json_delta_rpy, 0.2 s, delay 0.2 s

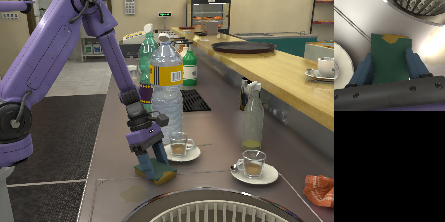R 420 97 20, 30 -22 -93, -58 -82 1, 58. Camera 399 -668 448, 6 95 -32, 100 -7 -2

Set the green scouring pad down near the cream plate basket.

{"arm": {"position": {"x": 0.1, "y": 0.0, "z": 3.4}, "rotation": {"roll": -0.3, "pitch": 0.1, "yaw": -0.1}, "grip": 0.86}}
